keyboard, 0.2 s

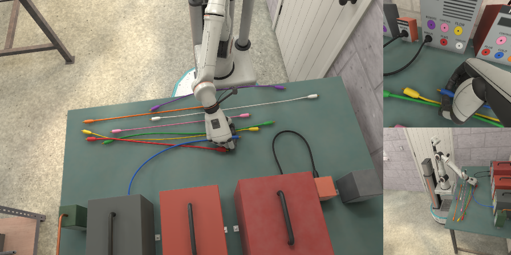R 106 1222 468, 42 91 1, 2 0 -100, 6, tips 25 45 155, 26 82 157, 9 62 105, -14 57 94, -30 56 85. Base. Camera 2021, -7 92 40, 100 7 0

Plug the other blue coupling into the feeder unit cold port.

> x1 index 0 -2 0
